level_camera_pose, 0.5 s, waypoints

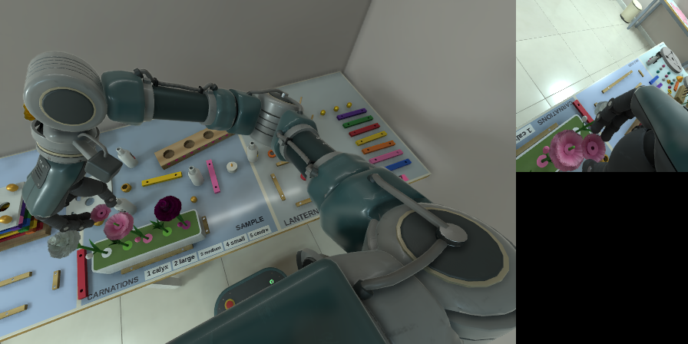R -292 366 125, -2 100 2, -72 0 -69, 29, tips 15 20 125, 24 65 125, 6 64 126, -10 42 59, -21 40 53. Base. Head -26 60. Camera 618, 0 87 49, 100 0 0
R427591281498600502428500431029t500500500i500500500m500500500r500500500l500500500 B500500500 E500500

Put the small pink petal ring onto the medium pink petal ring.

R427592281498600501427499431014t501507498i500498500m500495498l500500501
